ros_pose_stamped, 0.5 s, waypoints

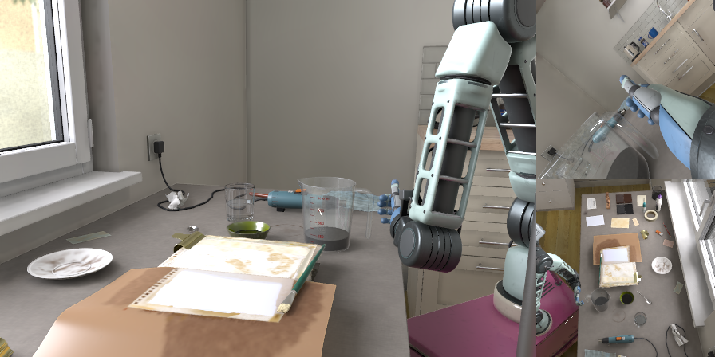R 455 254 106, 95 30 3, 30 -95 4, 0, tips 54 80 67, 19 68 88, 4 71 94, -11 66 89, -26 58 76. Camera -283 863 348, 88 -43 -20, -44 -90 0
pose: {position: {x: 0.4550, y: 0.2542, z: 0.1058}, orientation: {x: -0.687, y: -0.121, z: -0.711, w: 0.095}}
gripper: {position: 0.0000}
thumb: {thumb_x: 0.0541, thumb_y: 0.0801, thumb_z: 0.0670}
index: {index_x: 0.0192, index_y: 0.0678, index_z: 0.0883}
middle: {middle_x: 0.0041, middle_y: 0.0711, middle_z: 0.0936}
ring: {ring_x: -0.0112, ring_y: 0.0657, ring_z: 0.0887}
little: {little_x: -0.0264, little_y: 0.0576, little_z: 0.0762}

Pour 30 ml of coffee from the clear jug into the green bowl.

pose: {position: {x: 0.4664, y: 0.2868, z: 0.1050}, orientation: {x: -0.686, y: -0.121, z: -0.711, w: 0.095}}
thumb: {thumb_x: 0.0546, thumb_y: 0.0802, thumb_z: 0.0669}
index: {index_x: 0.0191, index_y: 0.0677, index_z: 0.0886}
middle: {middle_x: 0.0041, middle_y: 0.0709, middle_z: 0.0935}
ring: {ring_x: -0.0112, ring_y: 0.0657, ring_z: 0.0886}
